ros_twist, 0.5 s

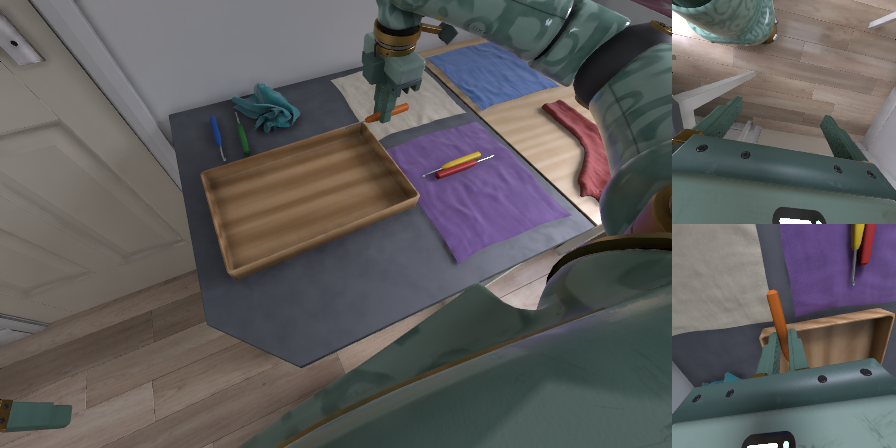R 532 -348 85, 2 -1 -100, -100 8 -2, 12. L 335 300 64, -7 0 -100, 17 99 -1, 110. Base. Head -31 59. Camera 192 -35 426, 43 -27 -86, -52 -85 0

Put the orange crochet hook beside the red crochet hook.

right_twist: {linear: {x: -0.167, y: -0.104, z: -0.001}, angular: {x: 0.00, y: -0.01, z: -0.04}}
right_gripper: {position: 0.007}
left_twist: {linear: {x: 0.000, y: 0.000, z: 0.000}, angular: {x: 0.00, y: 0.00, z: 0.00}}
left_gripper: {position: 0.110}
cmd_vel: {linear: {x: 0.000, y: 0.000}, angular: {z: 0.000}}
head: {pan: 0.00, tilt: 0.00}
